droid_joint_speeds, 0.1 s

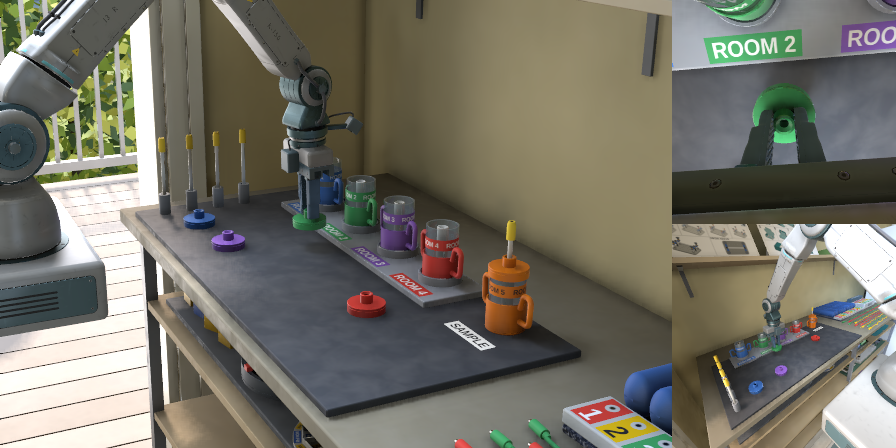R joints -9 40 2 101 -2 37 11, 581 95 83, 3 0 -100, 2 -100 0, 18. Torso joints 539. Base. Camera -118 -1502 656, 40 86 -33, 91 -42 0

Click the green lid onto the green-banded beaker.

[-0.08, -0.14, -0.02, -0.35, -0.02, 0.28, 0.06, 0.89, 0.000, 0.000, 0.000, 0.00]
